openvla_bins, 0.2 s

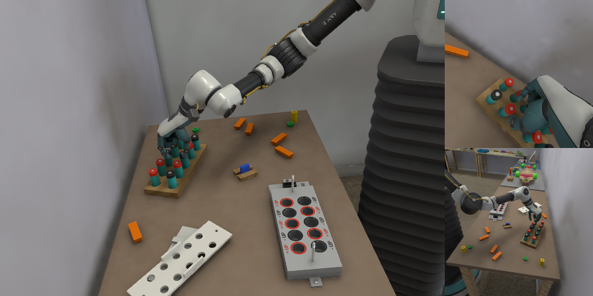R -134 19 1033, 10 83 55, -99 6 10, 20, tips 15 23 124, 15 71 125, 6 43 74, -10 40 66, -21 39 60. Base. Camera 667, -10 -83 -55

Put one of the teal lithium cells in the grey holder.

129 138 134 129 127 127 52 128 128 128 128 128 128 128 128 128 128 128 128 128 128 128 128 128 128
